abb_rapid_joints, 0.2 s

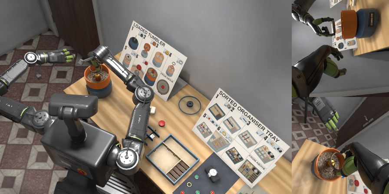R joints 96 -11 -72 65 75 -73 21, 479 224 208, 0 -1 -100, 57 82 -1, 43, tips 15 8 125, 15 87 126, 6 44 66, -10 42 59, -22 41 53. L joints 94 94 -95 100 150 -35 -125, 501 423 177, 85 -1 -53, -13 97 -22, 37, tips 15 -21 125, 24 -73 126, 6 -73 125, -10 -40 66, -21 -39 59. Torso joints 319. Base. Camera -410 -533 1522, 51 26 -82, 44 -90 -1
T_ROB_R: MoveAbsJ [96.4,-11.2,-72.2,64.6,75.3,-73.3,21.4], vmax, fine, tool0;
T_ROB_R: g_MoveTo 42.6;
T_ROB_R: Set_thumb [15.3,7.7,124.5];
T_ROB_R: Set_index [14.8,86.8,125.7];
T_ROB_R: Set_middle [6.4,43.8,66.2];
T_ROB_R: Set_ring [-10.1,41.8,58.5];
T_ROB_R: Set_little [-21.7,40.8,53.2];
T_ROB_L: MoveAbsJ [94.2,94.4,-94.9,100.5,150.4,-35.1,-124.7], vmax, fine, tool0;
T_ROB_L: g_MoveTo 37.1;
T_ROB_L: Set_thumb [15.2,-20.6,124.6];
T_ROB_L: Set_index [24.0,-72.5,125.6];
T_ROB_L: Set_middle [6.1,-73.1,125.2];
T_ROB_L: Set_ring [-9.5,-39.9,65.6];
T_ROB_L: Set_little [-21.0,-38.7,59.3];
Set_torso [318.7];
Set_base [0.0,0.0,0.0];

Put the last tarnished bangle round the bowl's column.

T_ROB_R: MoveAbsJ [96.2,-10.9,-72.4,65.2,74.9,-73.0,21.7], vmax, fine, tool0;
T_ROB_R: g_MoveTo 27.8;
T_ROB_R: Set_thumb [15.2,13.9,124.5];
T_ROB_R: Set_index [14.5,80.8,125.0];
T_ROB_R: Set_middle [6.4,43.8,66.1];
T_ROB_R: Set_ring [-10.5,41.2,59.0];
T_ROB_R: Set_little [-21.0,40.8,53.6];
T_ROB_L: Set_thumb [15.6,-20.6,124.6];
T_ROB_L: Set_middle [5.5,-73.1,124.9];
T_ROB_L: Set_ring [-9.5,-39.9,65.2];
T_ROB_L: Set_little [-20.7,-38.6,59.3];
Set_base [0.1,0.0,0.0];
